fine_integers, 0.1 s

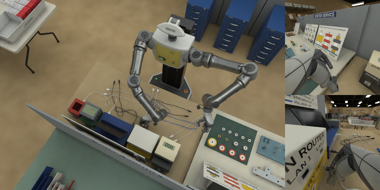R 687 46 39, 53 -2 -85, -4 -100 0, 2, tips 17 34 122, 20 54 124, 7 49 67, -11 47 59. L 550 465 223, 46 -27 -85, -50 -87 1, 15, tips 16 -29 122, 18 -73 124, 7 -47 80, -11 -44 71. Base. Camera 1134 374 1838, -36 -24 -90, -45 89 -5
68670,4607,3904,30088,-632,8603,173,1692,3375,12210,1986,5413,12378,658,4924,6662,-1137,4721,5947,54980,46534,22309,27918,-7378,7956,1509,1607,-2868,12232,1756,-7297,12385,658,-4696,8011,-1074,-4356,7128,0,0,0

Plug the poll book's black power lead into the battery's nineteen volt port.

68926,4624,3920,30090,-572,8610,0,1818,5264,11457,2407,3567,11106,648,4932,6690,-1085,4722,5909,54962,46487,22336,27917,-7384,7957,1487,1584,-2805,12191,1747,-7305,12387,650,-4700,8024,-1075,-4423,7121,3,0,2
